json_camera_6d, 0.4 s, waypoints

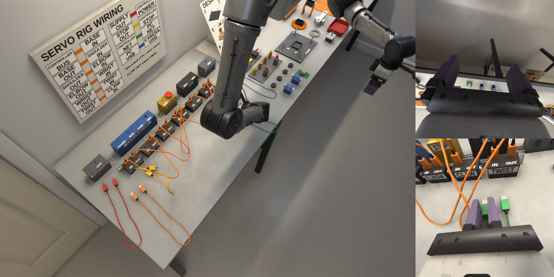R 73 -139 1186, -79 -18 59, 50 -74 44, 15. L 665 -221 1082, 0 51 86, -62 68 -40, 94. Base. Camera 1760, 0 -51 -86
{"right": {"position": [0.073, -0.139, 1.186], "rotation": [-0.356, -0.643, -0.678, 0.501, -0.744, 0.443], "gripper": 0.015}, "left": {"position": [0.665, -0.221, 1.082], "rotation": [0.788, 0.527, -0.318, -0.616, 0.677, -0.403], "gripper": 0.094}, "base": [0.000, 0.000, 0.000]}

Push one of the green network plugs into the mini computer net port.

{"right": {"position": [0.056, -0.218, 1.076], "rotation": [-0.642, -0.695, -0.325, 0.540, -0.710, 0.452], "gripper": 0.000}, "left": {"position": [0.664, -0.221, 1.082], "rotation": [0.788, 0.528, -0.318, -0.616, 0.677, -0.403], "gripper": 0.094}, "base": [0.000, 0.000, 0.000]}
